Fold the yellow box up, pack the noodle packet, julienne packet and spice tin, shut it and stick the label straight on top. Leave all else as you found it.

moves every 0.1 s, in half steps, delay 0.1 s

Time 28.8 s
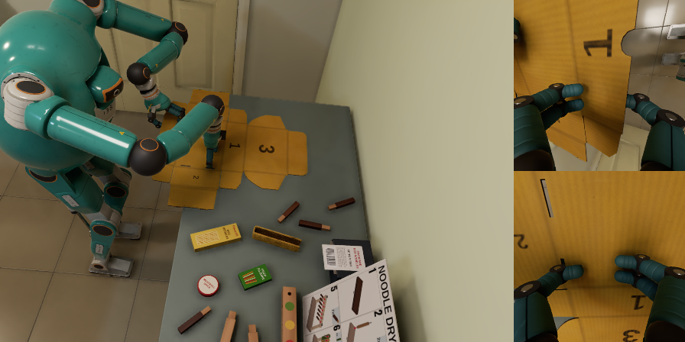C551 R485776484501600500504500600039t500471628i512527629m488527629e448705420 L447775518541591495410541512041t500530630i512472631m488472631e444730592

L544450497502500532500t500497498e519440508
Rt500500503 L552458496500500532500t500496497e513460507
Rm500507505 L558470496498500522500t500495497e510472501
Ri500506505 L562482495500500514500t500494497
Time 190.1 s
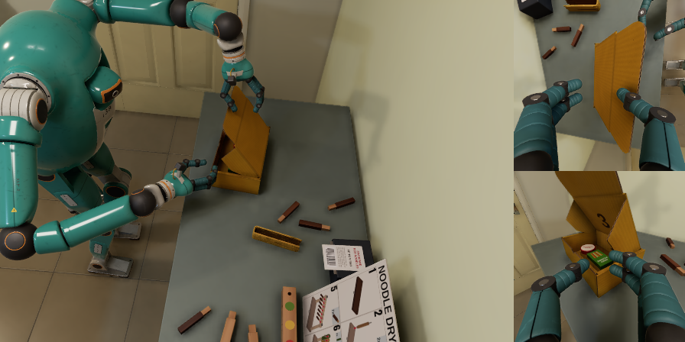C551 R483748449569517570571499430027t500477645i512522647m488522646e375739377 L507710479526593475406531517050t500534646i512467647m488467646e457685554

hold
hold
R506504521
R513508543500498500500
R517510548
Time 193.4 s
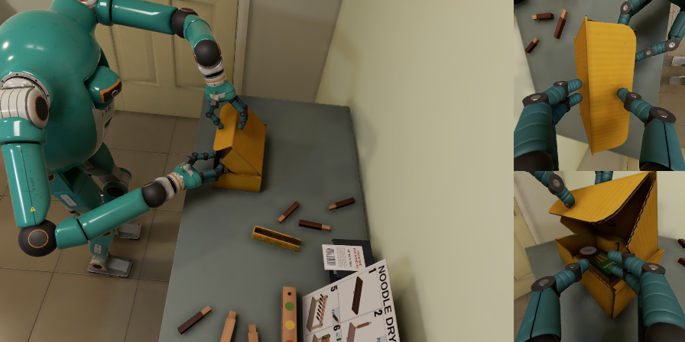C551 R489754461570515570571497430027t500477645i512520646m488523647e384744382 L498730479532593482408535515052t500536646i512467647m488467646e458698558

Ri500506501 L534524494503500510500t500501500
Ri500506501m500498499 L522518496503500526500
Rm500497499 L518514498504500532500t500498500
Ri500505501 L516516498504500534500t500497500
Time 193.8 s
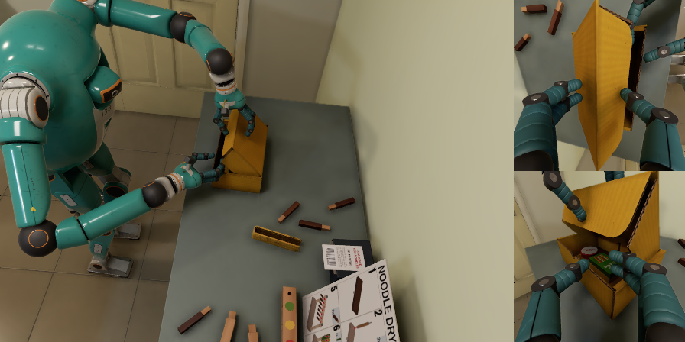C551 R489754461570515570571497430028t500477645i512521646m488524647e384744382 L503735478527595484406530515055t500539646i512467647m488467646e457698552

L514514498504500532500t500496500
Rm500497500 L514514496503500528500t500496500
L510512499502500520500t500498499i500501500m500501500
Ri500504501 Lt500494499i500504500m500504500
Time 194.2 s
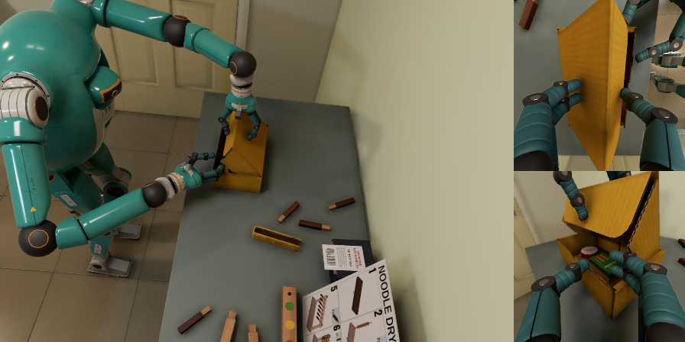C551 R489754461570515570571497430029t500477645i512523647m488523647e384744382 L505737478500599486401502515054t500538646i512467647m488467646e453693538

Rm500496499 Lt500493499m500505500
Lt500492499
hold
Ri500503501
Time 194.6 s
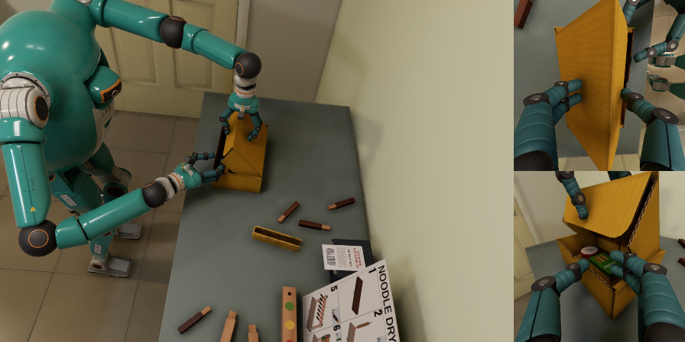C551 R489754461570515570571497430029t500477645i512523647m488523647e384744382 L505737478498599486401500515054t500539646i512468647m488467646e452691535

Rm500496500
R496516498 L502506500
R492504499 L502504500
R488498483i500502500m500495499 L500502500500500502500
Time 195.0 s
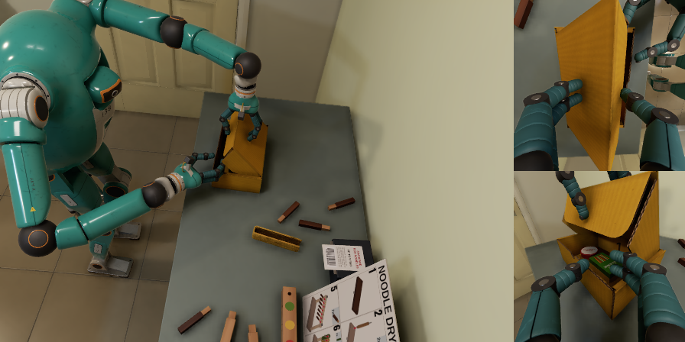C551 R489754461569515570571497430029t500477645i512523647m488523647e384744382 L505737478498599486401500515053t500538646i512468647m488467646e452691535

R481494458 L498500502500500500500m500503500
R475490434i500499499 L498504504500498496500
R471482425i500497499 L492510505499498490500
R476480432m500502500 L486520504500500480500e517532561
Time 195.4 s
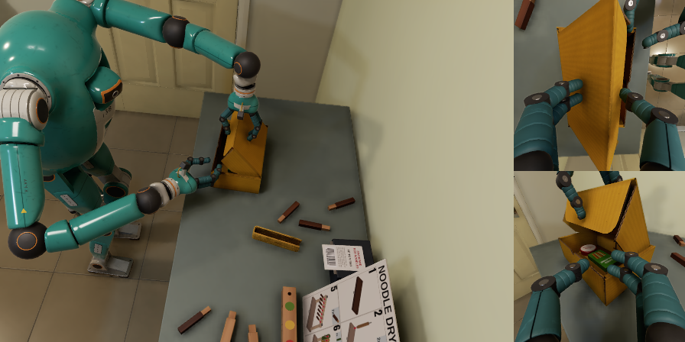C551 R485752453569516571572500430027t500477645i512525647m488519646e377744380 L505737478500599486401502515052t500537646i512469647m488468646e453692538

R483486454m500503501 L480530504499500472500e516538573
R491492475 L478536502496500468500
R497498490m500502500 L478538502496500466500
L480538502496500464500i500504499m500504500
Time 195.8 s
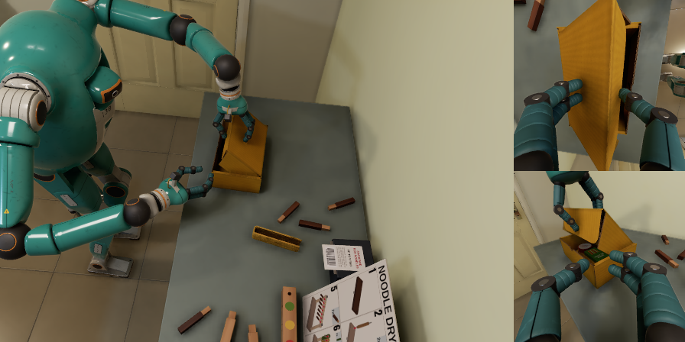C551 R481748442569515571572500430027t500477645i512522647m488521647e369743379 L502741478519597485404522515051t500536645i512468647m488468646e457700552

Rm500501500 L482542502496500464500
L486534502497500474500
L494518501499500488500
hold
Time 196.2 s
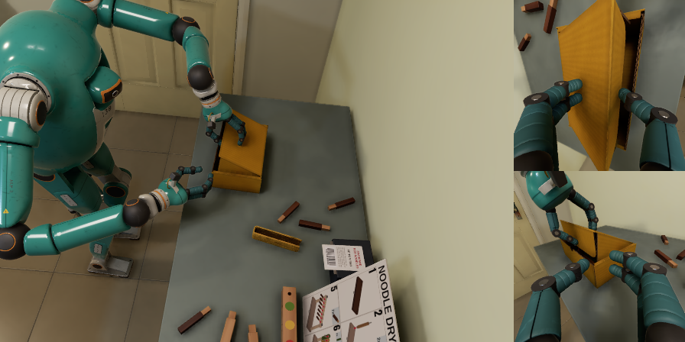C551 R481748442569515571572500430028t500477645i512522647m488522647e369743379 L498748479543589482412545514051t500536645i512468647m488467647e457707561

hold
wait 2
R502504500
hold
hold
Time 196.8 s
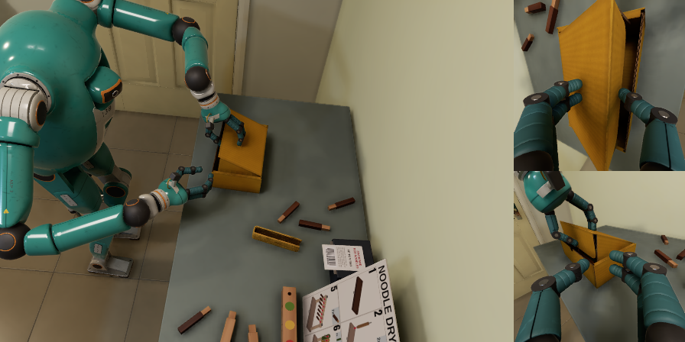C551 R481748442569515571572500430028t500477645i512522647m488522647e369743379 L498748479544588482413547514051t500536645i512468647m488467647e457708562

hold
L494510499507494509500t500496499
L488514499514488517500
R500502498 L484516500516486520500
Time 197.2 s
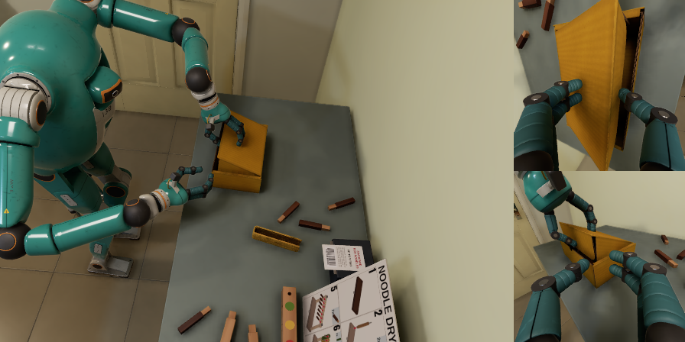C551 R481748442569516571572500430028t500477645i512522647m488522647e369743379 L497749479541590486410543513052t500536645i512468647m488467647e457707560

L486516500515488523500t500496500m500506499
L492514501511494527500
L496514502507498529500t500495499m500505499
L498516500504500532500i500504500
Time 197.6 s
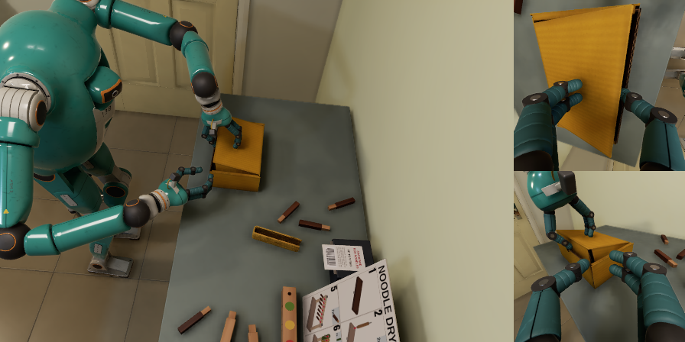C551 R481748442569515571572500430028t500477645i512522647m488522647e369743379 L494751479526596497404526510052t500537646i512468646m488467647e456706552

L498520500504500532500t500493499i500505500
L500524502503500530500i500506499m500506499
L500524502503500528500t500491499i500507499m500506499
L502518502502500518500t500493499
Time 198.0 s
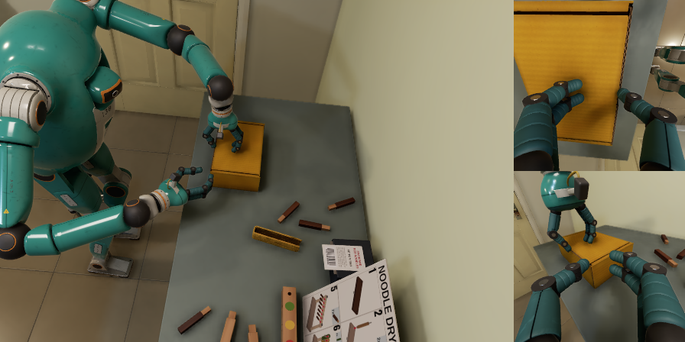C551 R481748442569515571572500430028t500477645i512522647m488522647e369743379 L494754479505600499401505510047t500534645i512469646m488471646e455705546

Li500503500m500501500
L498516500t500497500i500501501m500499501
Lt500499500i500500501m500498501
R502494500t500499500i500501500m500501500 L498512500t500501501i500499501m500497501
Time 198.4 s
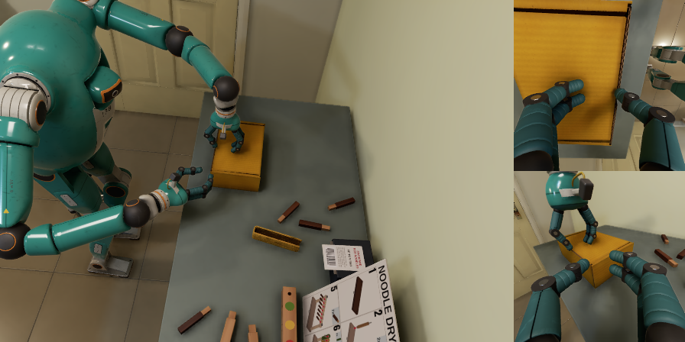C551 R481749442569516571572500430028t500477645i512522647m488522647e369743379 L494754479501600499400501510043t500531645i512470645m488471645e454704543

R502466502496500498500 L500488500
R505442508488500499500 L498464504t500500501i500504501m500502501
R510452517474502499500e540382445 L486456522t500495499i500508499m500507499
R511480525461502496500e559348449 L471470544t500488497i500513498m500512498
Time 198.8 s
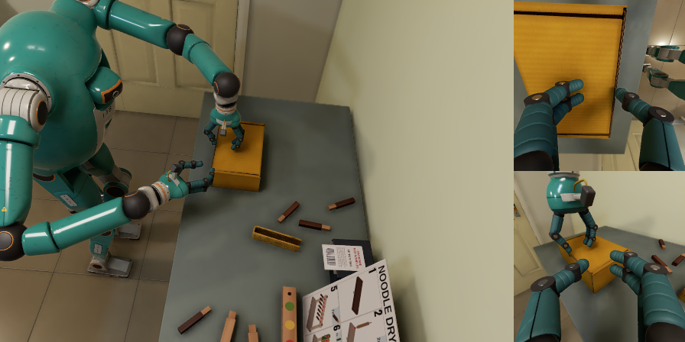C551 R482740443569520569571495430029t500476645i512523647m488523647e371735375 L493749480501600500401501510043t500531645i512471646m488471646e454703543

R508494521467500496500e549378470 L473486543500498502500t500496500i500503500m500503500e510502557
L486496522t500492501i500507501m500508501
L496498502t500500501i500500501m500500501
R498504498500500502500 Lt500501501i500499501m500499501
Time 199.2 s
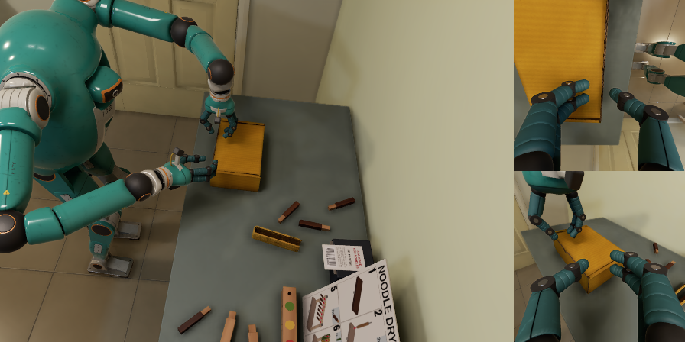C551 R483739447570531564571481432030t500476645i512523647m488523647e381712368 L489746487500600500400500509028t500523645i512478646m488478646e456702553

R500500500 Lt500496500i500504500m500504500
Lt500496500i500504500m500504500
R500500500 L500500500t500495500i500505500m500505500
Lt500499500i500501500m500501500
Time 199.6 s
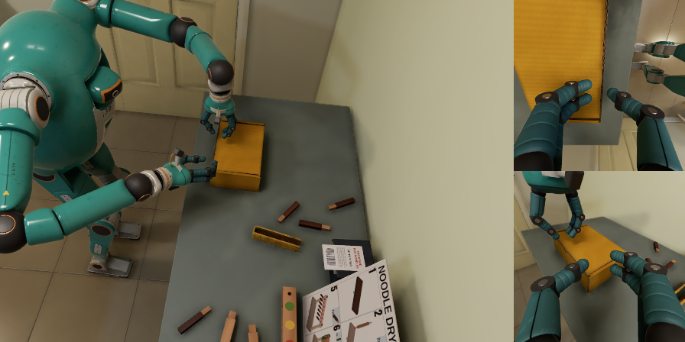C551 R483739446570531564571481432030t500476645i512523647m488523647e381712368 L488746487500600500400500509020t500519645i512482646m488482646e456703553

Lt500493497i500505498m500506498
R500502502498500500500 L498500502t500499500i500501500m500501500
R503500510488500499500 L488498519t500495499i500504499m500504499e505494530
R508496517475500497500 L476498539t500491497i500507498m500507498e506492556
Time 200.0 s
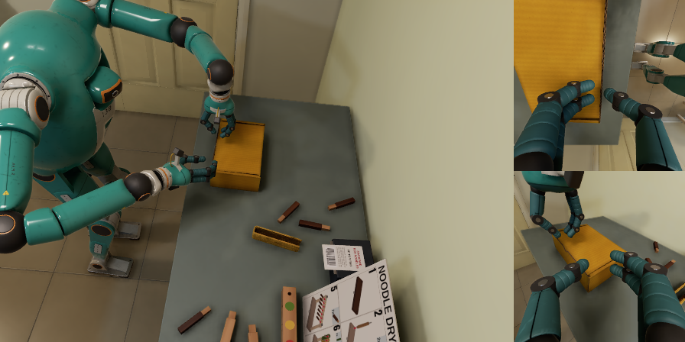C551 R483739447570532564571480432030t500476645i512523647m488523647e381712368 L488746487500600500400500509013t500515644i512485646m488485646e456702553

R510494521470502497500 L469496550t500502501i500499501m500499501e506488568
R512494521467502496500 L464494554500498500500t500500501i500501500m500501500e502484570
R514496521465502496500 L462494557t500506503i500496502m500496502e500490568
R512494521465502496500 L464494556e496482569
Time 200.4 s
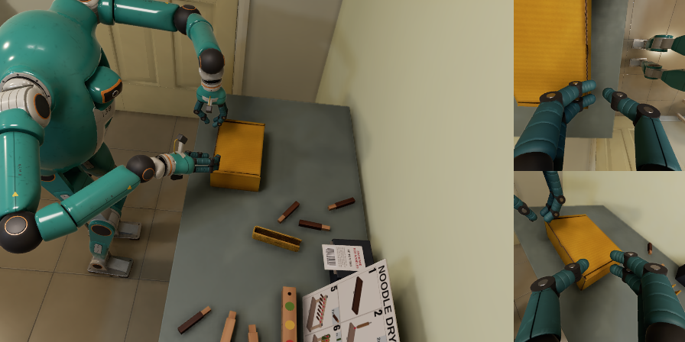C551 R485738450571543556570465437030t500476645i512523647m488523647e387715369 L482745497500600500400500509009t500513644i512487646m488487646e458700567

R513494525459502496500 L459496563i500498501e492480575
R515492530451500495500 L450488576500498500500t500501500e485486584
R516494534447500496500 L443490583e478496589
R518494536447502494500 L443488585500498502500
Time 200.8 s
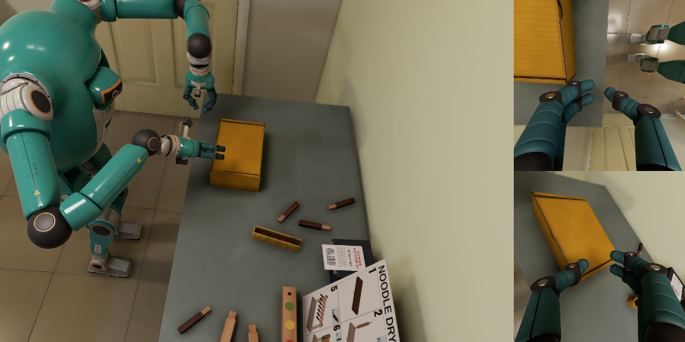C551 R489737456574557537568443454030t500476645i512523647m488523647e400717374 L471743514501600500400501507014t500516646i512485647m488485647e456696584

R516494534447502494500 L443488585
R516496534447502496500 L443490585500498502500
R516494532445502496500 L443488585
R516496532445502496500 L443490585
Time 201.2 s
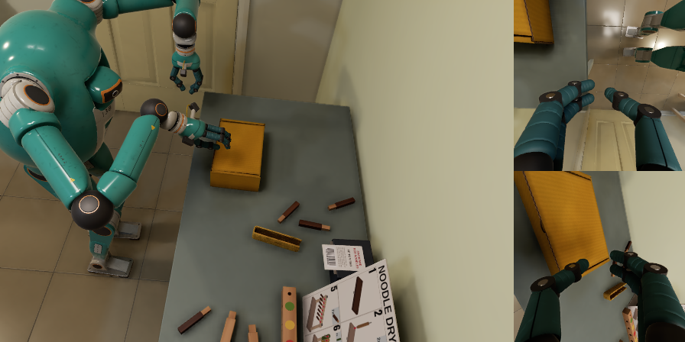C551 R492736463576563515565428476030t500476645i512523647m488523647e421716387 L459740531501600500400501506014t500516645i512485647m488485647e448695604

R511496525461502496500 L459492561
R505500509484502498500 L483496526
R502502498
hold
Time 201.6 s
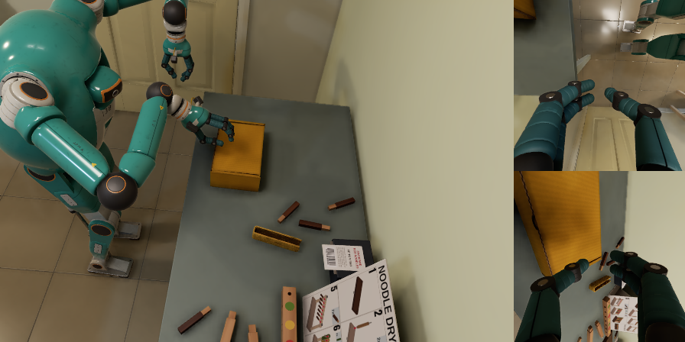C551 R495735468578563496563422497030t500476645i512523647m488523647e433713399 L451739544501600499400501506014t500516645i512485647m488485647e439693617

hold
L500502500500498500500
hold
R498498500 L500500500
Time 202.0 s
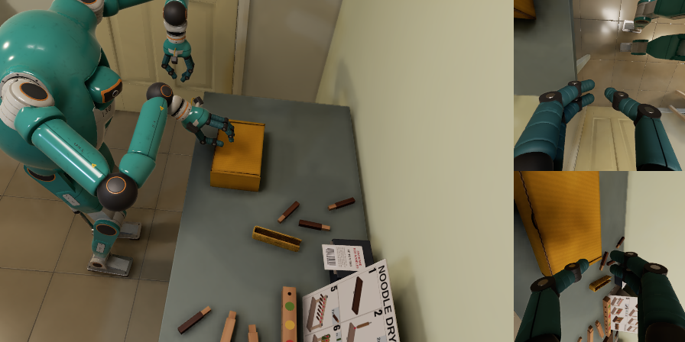C551 R495735467578563496563422496030t500476645i512523647m488523647e433713399 L451739544500600500400500505014t500516645i512485647m488485647e440693617

hold
hold
hold
B505499500
B517496500
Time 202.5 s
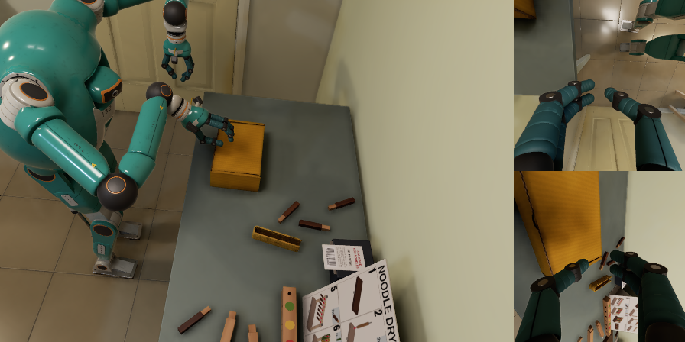C551 R495734467578563496563422496030t500476645i512523647m488523647e433713399 L451739544500600500400500505014t500516645i512485647m488485647e440693617

B533492499
B544490499
B548489499
B543490500
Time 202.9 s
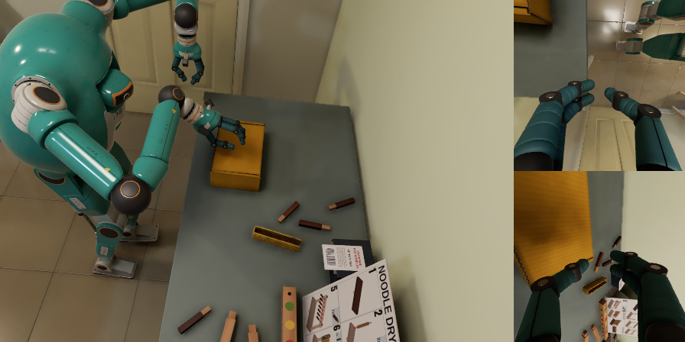C551 R507734464578563495563422496030t500476645i512523647m488523647e445713395 L463739540501600500400501505014t500516645i512485647m488485647e452693613

B532492500
L492498501 B516496500
hold
hold
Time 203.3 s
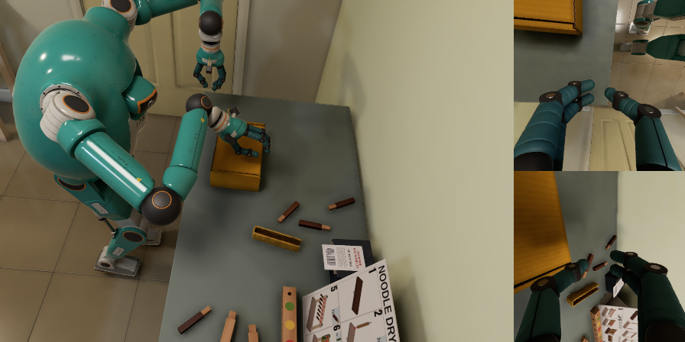C551 R522735459577563495563422496030t500476645i512523647m488523647e460713391 L478739535500600500400500505014t500516645i512485647m488485647e467693609

hold
hold
hold
hold
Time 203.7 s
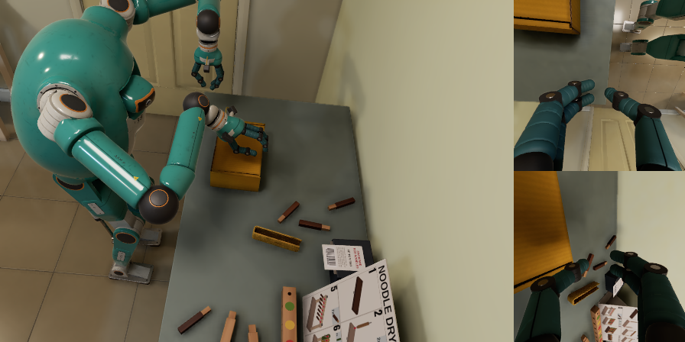C551 R521734459578563495563422496030t500476645i512523647m488523647e459713391 L477739536500600500400500505014t500516645i512485647m488485647e466693609

hold
hold
hold
R520504464500500504500
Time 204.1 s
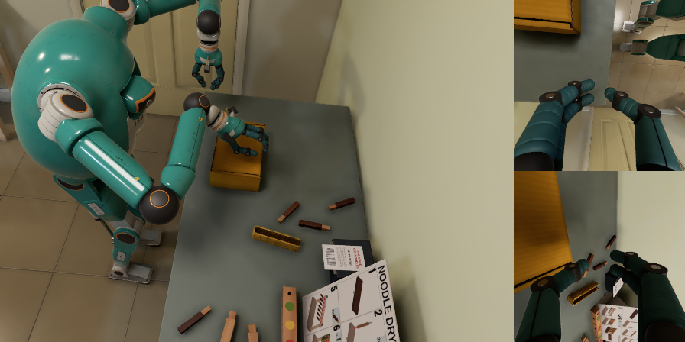C551 R521734459578563495563422496030t500476645i512523647m488523647e459713391 L477739536500600500400500505014t500516645i512485647m488485647e466693609

R540506427501498508500
R546508410501498508500
R547508412501498508500
R547506414499498508500
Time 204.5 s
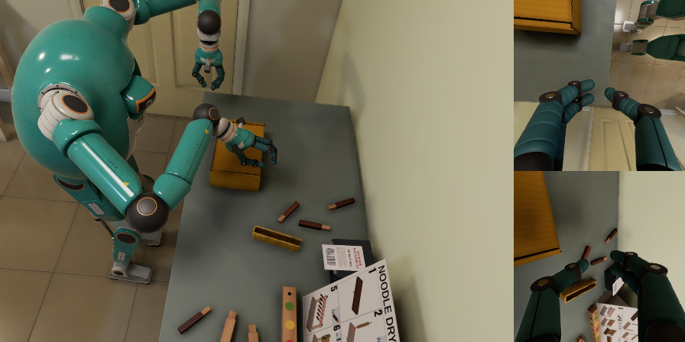C551 R528736446575566496566425496030t500476645i512523647m488523647e452711383 L477739536500600500400500505014t500516645i512485647m488485647e466693609

R547506416499500508500e470476469
R547508416501500508500e475476477
R547506414501498506500
R547508412501498508500
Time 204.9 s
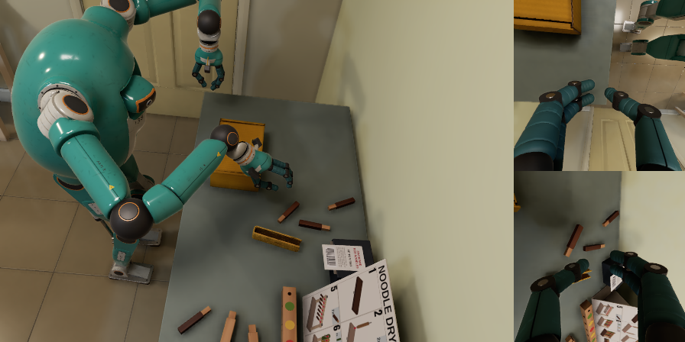C551 R538737428571571497571429497030t500476645i512523647m488523647e446706376 L477739536500600500400500505014t500516645i512485647m488485647e466693609

R547508414499500508500
R547506416499500508500
R547506416501498508500
R547506414501498508500
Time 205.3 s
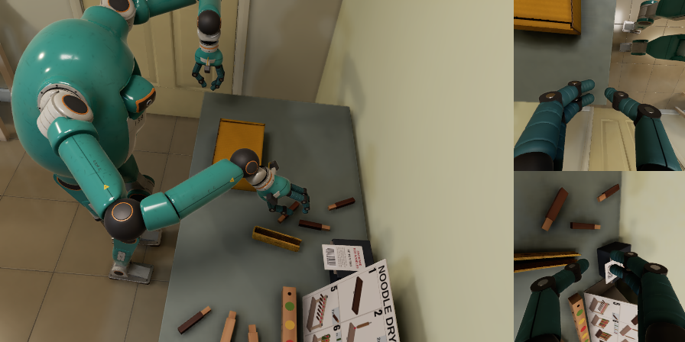C551 R548739408566575498575434497030t500476645i512523647m488523647e444704375 L477739536500600500400500505014t500516645i512485647m488485647e466693609

R547508414499498506500
R545508418499498506500
R540506427499500506500
R525502455498500504500
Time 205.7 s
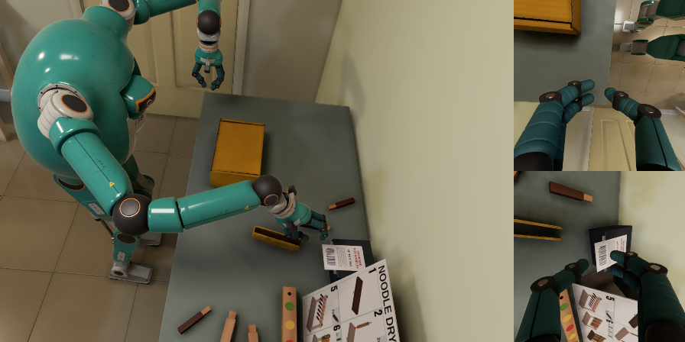C551 R558740389562579499579438498030t500476645i512523647m488523647e449704378 L477739536500600500400500505014t500516645i512485647m488485647e466693609

hold
R500500498
hold
hold
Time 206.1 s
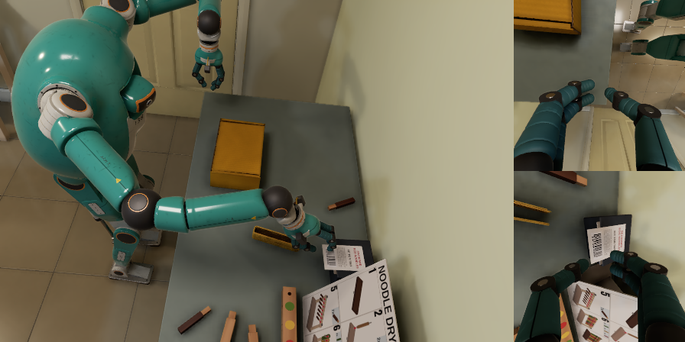C551 R561741384560580499580440499030t500476645i512523647m488523647e452703381 L477739536500600500400500505014t500516645i512485647m488485647e466693609

hold
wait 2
R502498498
hold
hold
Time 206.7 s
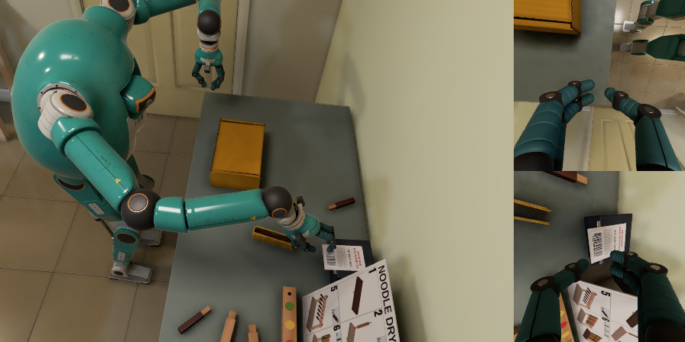C551 R561741383560580499580440499030t500476645i512523647m488523647e452703381 L477739536500600500400500505014t500516645i512485647m488485647e466693609

hold
R498512500501500490500
R496524502500500482500
R494528501500500480500
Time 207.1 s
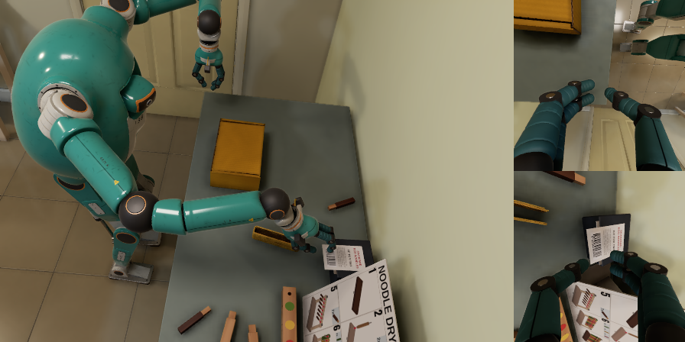C551 R561742383564577499577436499030t500476645i512523647m488523647e451704380 L477739536500600500400500505014t500516645i512485647m488485647e466693609

R496526502501500476500
R496538502500498468500
R496548504500498462500e453544477
R504542504502498466500
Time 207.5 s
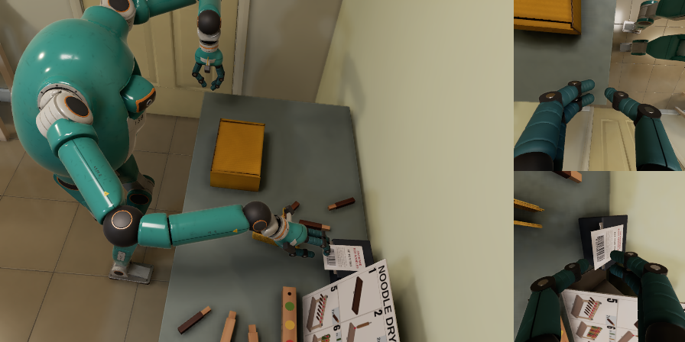C551 R561750384579562499562421500030t500476645i512523647m488523647e442711375 L477739536500600500400500505014t500516645i512485647m488485647e466693609

R517530504503498472500
R532520502500500478500
R538514502498500484500t500503500i500496500m500495500
R528504501t500504500i500495500
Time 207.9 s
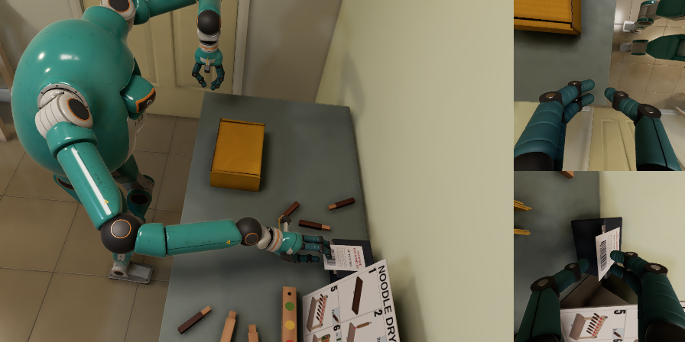C551 R566755385589545500545411500030t500476645i512523647m488523647e439721375 L477739536500600500400500505014t500516645i512485647m488485647e466693609

R512502501502500496500t500504500i500495500m500495500
Rt500504500i500495500m500495500
Rt500504500i500495500m500495500
Rt500504500i500495500m500495500
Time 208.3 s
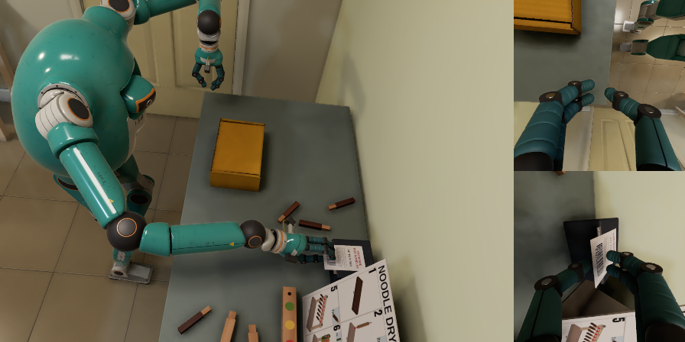C551 R568756384591542500542409500018t500481645i512517647m488517647e442723378 L477739536500600500400500505014t500516645i512485647m488485647e466693609

Rt500504501i500495500m500494500
Rt500504501i500495500m500494500
Rt500505500i500495500m500494500
Rt500506500i500494500m500494500
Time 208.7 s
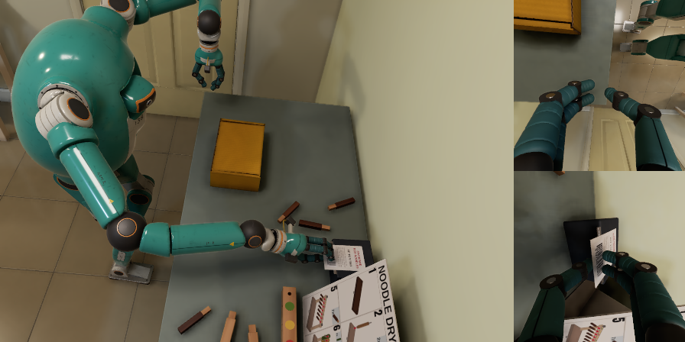C551 R568756385591542500542409500009t500485646i512512647m488511647e441723378 L477739536500600500400500505014t500516645i512485647m488485647e466693609

Rt500506500i500494500m500495500
Rt500505500i500495500
Rt500502499i500498499m500497499
Rt500506496i500496497m500494496
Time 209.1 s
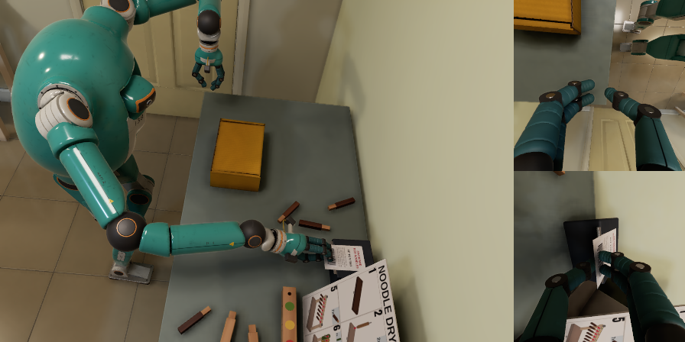C551 R568756385591542500542409500000t500491646i512507647m488507648e441723378 L477739536500600500400500505014t500516645i512485647m488485647e466693609

Rt500510494i500493496m500491495
Rt500511495m500491496
Rt500510496i500493497
R494500499t500509496
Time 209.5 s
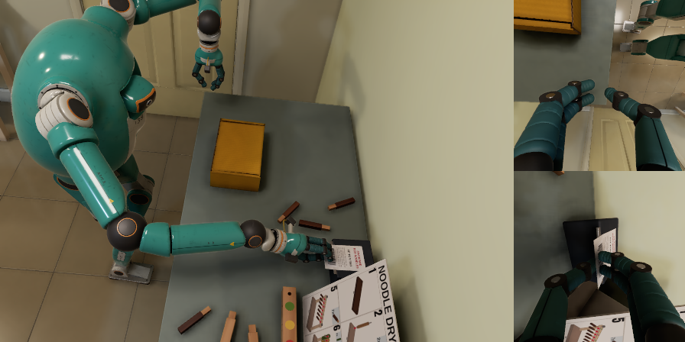C551 R568755385591542500542409500000t500492645i512506646m488506647e442723378 L477739536500600500400500505014t500516645i512485647m488485647e466693609

R484494500m500490496
R474484499500500502500
R466468498498500504500
R468454498499500506500
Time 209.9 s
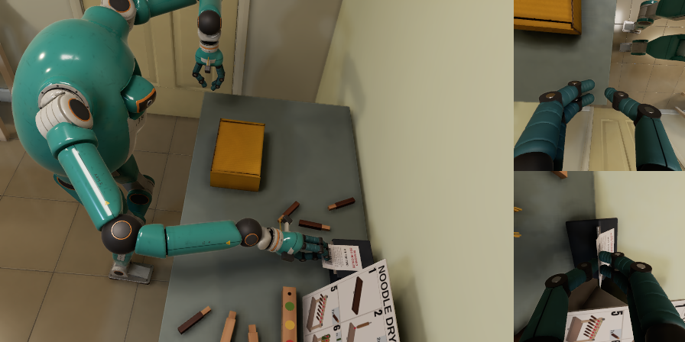C551 R566754385591543500543409500000t500493645i512506646m488506647e439722376 L477739536500600500400500505014t500516645i512485647m488485647e466693609

R466446500501500508500
R458442501501500508500
R441444498501500506500
R425452498500500504500
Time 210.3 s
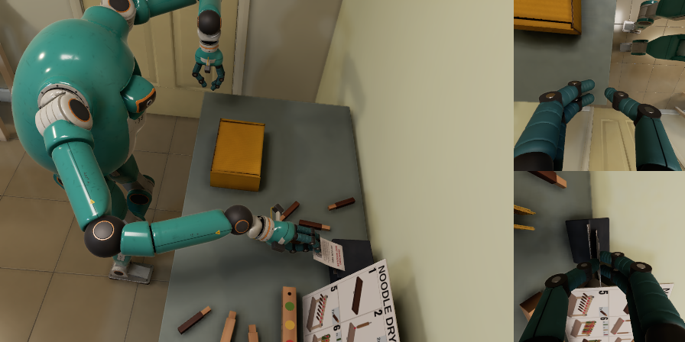C551 R557743384588547500547412500000t500493644i512506646m488505647e433714369 L477739536500600500400500505014t500516645i512485647m488485647e466693609

R415458497e429444462
R416464507e430442468
R426470520e439450477
R440478539500500498500
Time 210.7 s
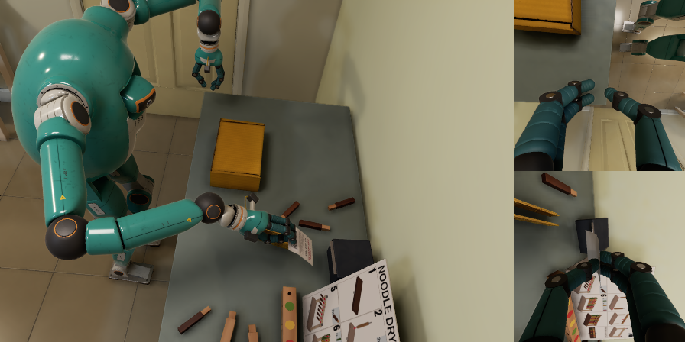C551 R537732386587548500548413500000t500493644i512506646m488505647e418703361 L477739536500600500400500505014t500516645i512485647m488485647e466693609

R454484557500500496500
R468490576500500496500
R478496589502502496500
R485498596501502494500
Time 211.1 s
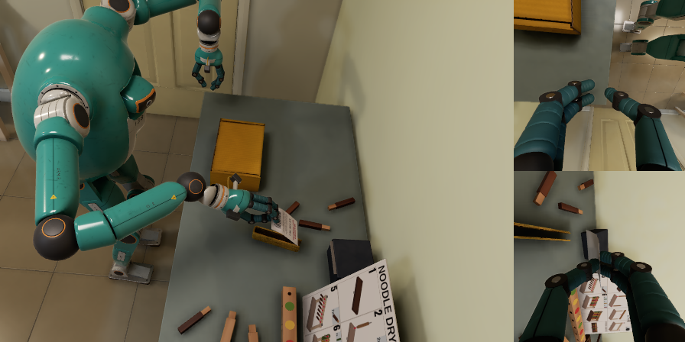C551 R529730398588547499547412500000t500493644i512506646m488505647e413701360 L477739536500600500400500505014t500516645i512485647m488485647e466693609

R485500598499502494500t500507497i500492496
R485498598499502494500e556556530
R483498599499500494500e561552538
R483500599499500494500e563554545
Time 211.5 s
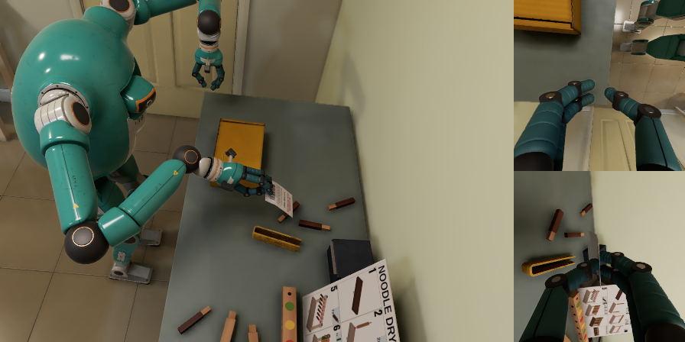C551 R525729422591542498542409499000t500493645i512506646m488505647e423714365 L477739536500600500400500505014t500516645i512485647m488485647e466693609

R485502598502502496500e569556557
R485498598501502494500e570552565
R483500599499500494500e568546571
R483500597499500494500e567542579
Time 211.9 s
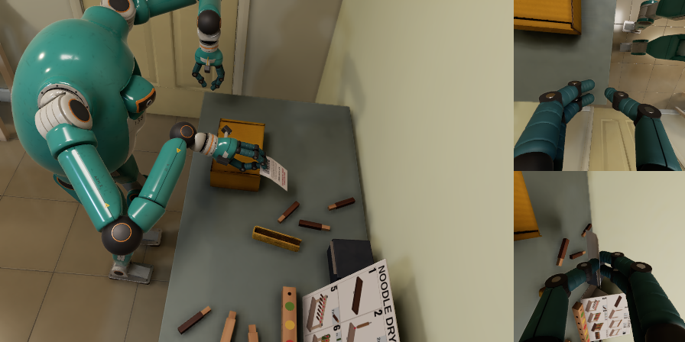C551 R521729444592538497538408498000t500493645i512506646m488505647e438726377 L477739536500600500400500505014t500516645i512485647m488485647e466693609

R483498597499502494500e564536587
R483500599500502496500e561530594
R485500598500502496500e553524597
R485502596499502494500e547520597
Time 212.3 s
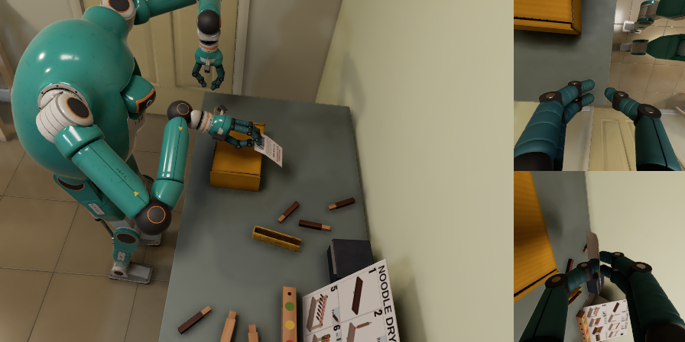C551 R518729465594534496534406498000t500493645i512506646m488505647e453734396 L477739536500600500400500505014t500516645i512485647m488485647e466693609

R483500597501500494500e541514598
R486502574500500496500e529508575
R494498535500500498500
Rm500490495
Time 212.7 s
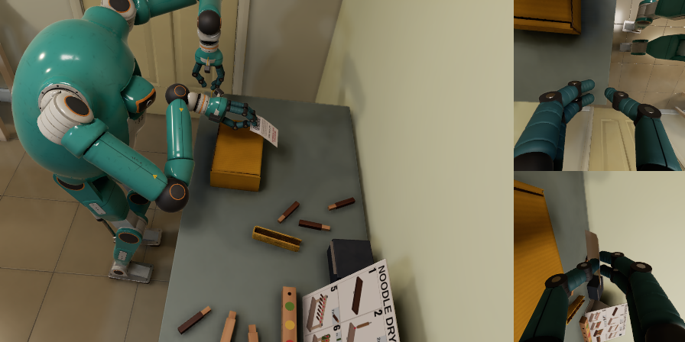C551 R515729483595531495531405499000t500493645i512506646m488505647e461738416 L477739536500600500400500505014t500516645i512485647m488485647e466693609

hold
hold
hold
B499500500
